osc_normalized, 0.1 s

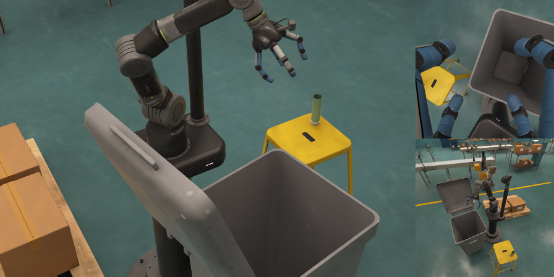R 375 248 1279, 41 37 -84, -19 -86 -47, 97, tips 0 -57 147, 57 0 147, 0 57 147, -57 0 146. Camera 1562 -626 2183, -70 36 -62, 48 88 -4

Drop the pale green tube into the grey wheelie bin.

[-0.044, 0.123, -0.074, -0.017, 0.017, 0.058, -0.30, 0.000, 0.000, 0.000, 0.000, 0.000, 0.000, 0.000, 0.000, 0.000, 0.000, 0.000, 0.000]
